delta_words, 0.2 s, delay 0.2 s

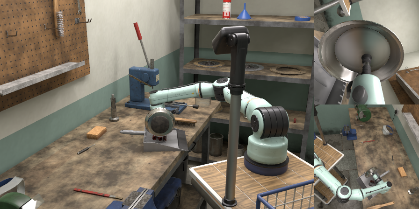R -2 655 1576, 1 -6 -100, -2 -100 6, 0. Camera 789, -1 34 94, 100 2 0

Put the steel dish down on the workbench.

R left 2 up 1 near 2 tipaway 15 tipright 5
